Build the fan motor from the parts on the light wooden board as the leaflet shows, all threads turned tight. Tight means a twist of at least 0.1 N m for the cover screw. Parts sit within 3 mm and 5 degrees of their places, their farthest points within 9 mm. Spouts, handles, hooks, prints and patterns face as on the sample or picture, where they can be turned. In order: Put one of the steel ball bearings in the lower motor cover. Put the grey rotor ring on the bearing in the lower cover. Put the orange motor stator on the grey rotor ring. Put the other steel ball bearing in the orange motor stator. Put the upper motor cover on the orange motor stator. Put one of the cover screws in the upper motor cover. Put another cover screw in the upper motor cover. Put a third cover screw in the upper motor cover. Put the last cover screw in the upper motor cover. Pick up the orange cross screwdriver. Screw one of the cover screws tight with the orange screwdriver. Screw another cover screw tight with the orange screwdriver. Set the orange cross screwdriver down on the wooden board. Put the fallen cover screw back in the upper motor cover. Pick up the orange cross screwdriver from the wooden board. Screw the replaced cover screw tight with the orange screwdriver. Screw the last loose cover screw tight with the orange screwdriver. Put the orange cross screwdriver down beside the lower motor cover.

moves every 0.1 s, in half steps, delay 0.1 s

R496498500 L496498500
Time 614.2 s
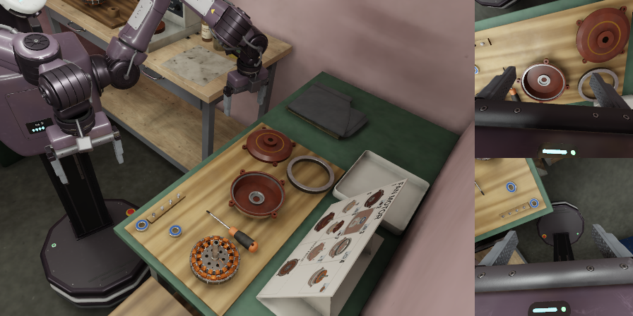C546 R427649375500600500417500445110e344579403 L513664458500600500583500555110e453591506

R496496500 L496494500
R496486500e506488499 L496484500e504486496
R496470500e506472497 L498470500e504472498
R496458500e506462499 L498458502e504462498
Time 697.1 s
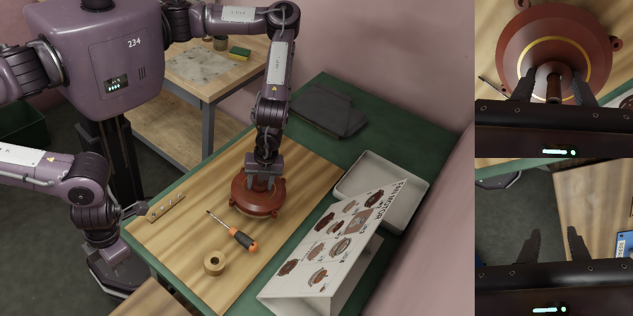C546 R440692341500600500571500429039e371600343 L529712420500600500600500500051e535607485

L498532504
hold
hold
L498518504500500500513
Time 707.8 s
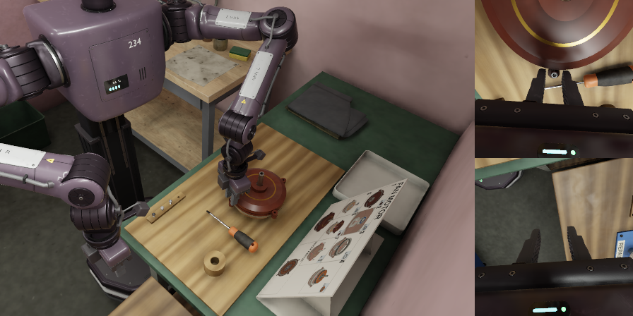C546 R441692340500600500571500429039e371599343 L507712409500600500550500414023e529602467

L423490511498502500500
L407506511
L400516510e473516445
L398522510
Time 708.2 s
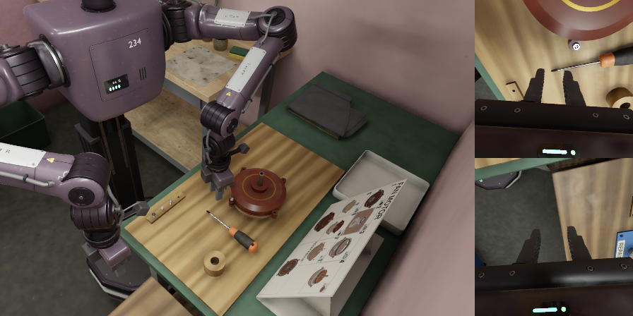C546 R441692341500600500571500429039e371599343 L490711410500600499550500413027e526603460

L402526509
L407526511
L415526510500502500500
L437530509
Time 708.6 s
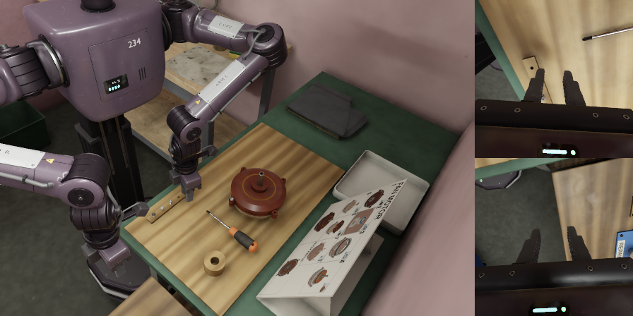C546 R440692340500600500571500429039e371599343 L468717412500600500549500413027e519610447

L460536507
L482534504
L495524505e491512489
L500512502
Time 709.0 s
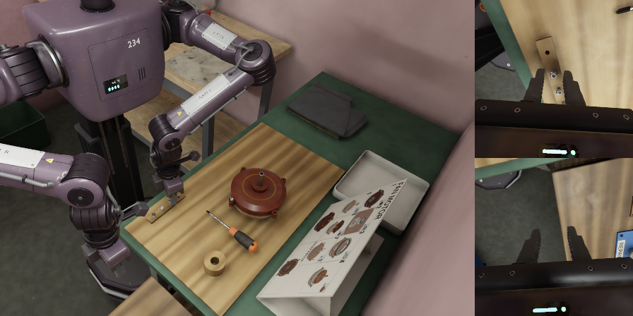C546 R440692340500600500571500429039e371599343 L461724412500600500549500413027e515616443

hold
hold
hold
L498498504500500500473
hold
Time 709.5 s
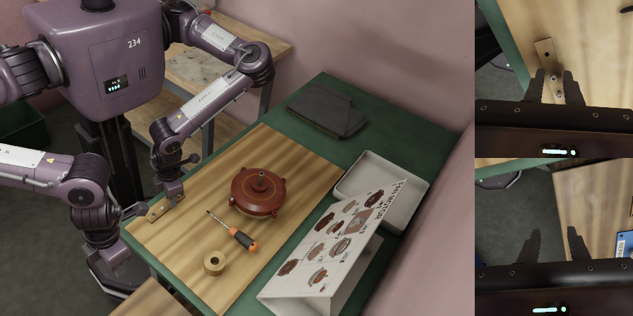C546 R440692341500600500571500429039e371599343 L461725412500600500549500413027e515616443

hold
L500500502
hold
hold
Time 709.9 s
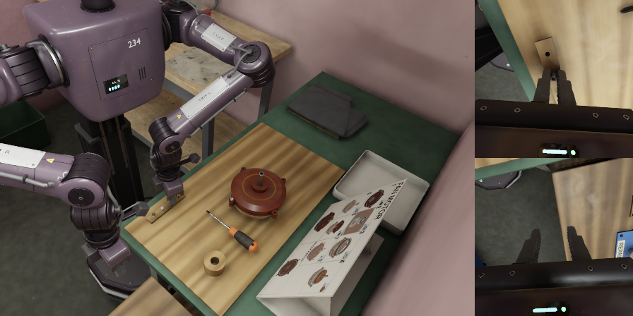C546 R440692341500600500571500429039e371599343 L461725412500600500549500413009e515616443

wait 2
L502478502
L509458505
L536450518
L568454530
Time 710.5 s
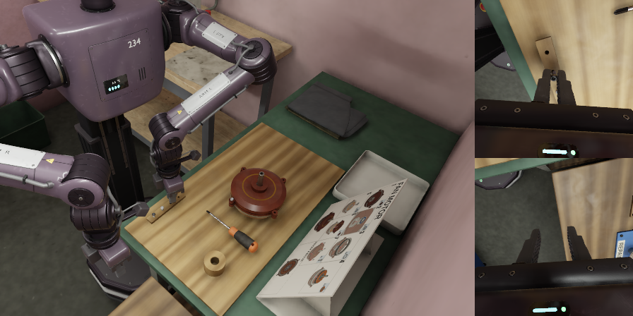C546 R440692340500600500571500429039e371599343 L462721412500600500549500413009e516613444

L589462536
L597468539e551462591
L599470541e543464596
L597472539e533470593
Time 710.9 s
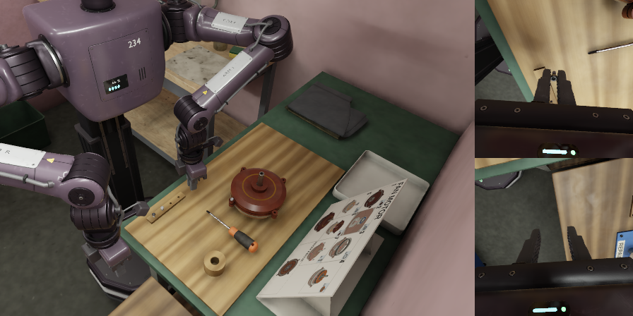C546 R441692341500600500571500429039e371599343 L480712420500600500549500413009e527604461

L597472539e525474594
L597472539e519480594
L599474537e517498597
L603478536e510510585
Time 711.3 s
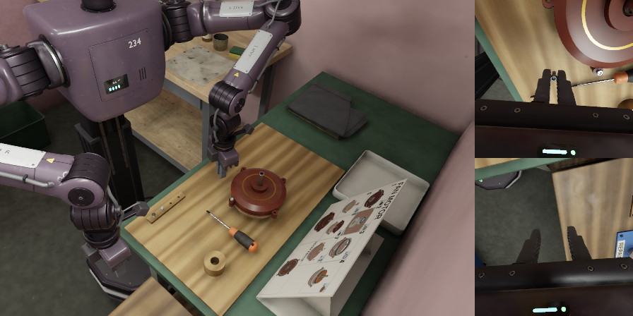C546 R440692341500600500571500429039e371600343 L501706428500600500549500413009e533598484

L606486530e504508568
L607492522
L606498510e501512526
L603506504e505524509
